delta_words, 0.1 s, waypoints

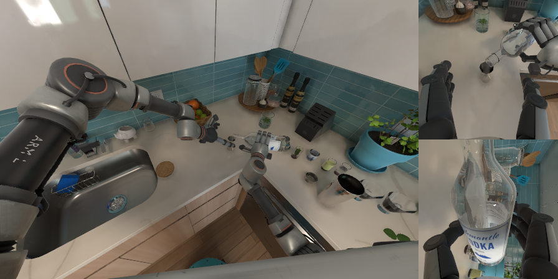R 284 564 522, 42 20 89, 3 -98 21, 73, tips 0 -47 144, 23 41 146, 0 43 146, -23 42 147. L 72 527 521, 70 57 43, 52 0 -85, 126, tips 0 76 145, 23 -74 147, 0 -74 147, -23 -74 147. Base. Camera 676, 0 73 69, 100 0 0

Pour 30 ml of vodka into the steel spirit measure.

R up 1 near 1 tipleft 1 close 15t500537492i500481497m500481498r500481498 L right 0 tipaway 0t500500500i500500500m500500500r500501500 B500500500
